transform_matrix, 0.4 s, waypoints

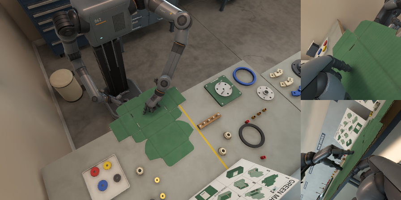R 371 -66 846, 13 98 13, 99 -13 -6, 47, tips 17 3 123, 27 90 125, 6 44 75, -13 40 67. L 550 6 875, 26 -1 -97, -6 100 -3, 66, tips 12 6 123, 29 -108 123, 6 -44 74, -13 -40 65. Base. Camera 929 -283 1892, -39 27 -88, 55 83 2
right matrix: 0.046 0.990 0.133 0.371 -0.138 -0.126 0.982 -0.066 0.989 -0.064 0.131 0.846; gripper: 0.047; thumb: 0.017 0.003 0.123; index: 0.027 0.090 0.125; middle: 0.006 0.044 0.075; ring: -0.013 0.040 0.067
left matrix: -0.965 -0.057 0.257 0.550 -0.062 0.998 -0.012 0.006 -0.256 -0.028 -0.966 0.875; gripper: 0.066; thumb: 0.012 0.006 0.123; index: 0.029 -0.108 0.123; middle: 0.006 -0.044 0.074; ring: -0.013 -0.040 0.065
base: 0.000 0.000 0.000

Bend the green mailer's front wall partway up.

right matrix: 0.261 0.950 0.174 0.381 -0.062 -0.163 0.985 -0.057 0.963 -0.268 0.017 0.884; index: 0.028 0.090 0.125; middle: 0.006 0.044 0.076
left matrix: -0.965 -0.067 0.252 0.551 -0.072 0.997 -0.009 0.013 -0.251 -0.027 -0.968 0.863; gripper: 0.067; thumb: 0.016 0.010 0.123; index: 0.029 -0.103 0.125; middle: 0.006 -0.044 0.073; ring: -0.013 -0.040 0.064
